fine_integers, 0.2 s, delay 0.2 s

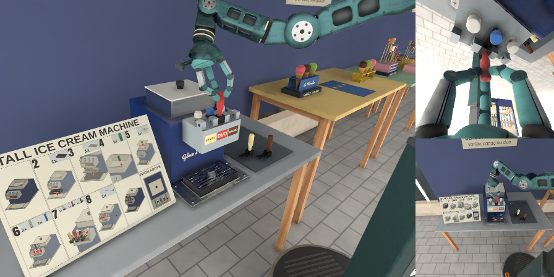R 260 479 1065, -24 -36 -90, 45 -86 23, 17, tips 0 -15 152, 16 9 152, -16 9 151. Base. Camera -443 732 1312, 84 -27 -47, -27 -96 5
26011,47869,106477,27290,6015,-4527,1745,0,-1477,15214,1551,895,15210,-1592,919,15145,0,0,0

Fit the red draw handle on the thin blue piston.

26263,48058,106420,27290,6015,-4527,2053,0,-1603,15213,1712,1030,15234,-1734,1043,15162,5,0,-2
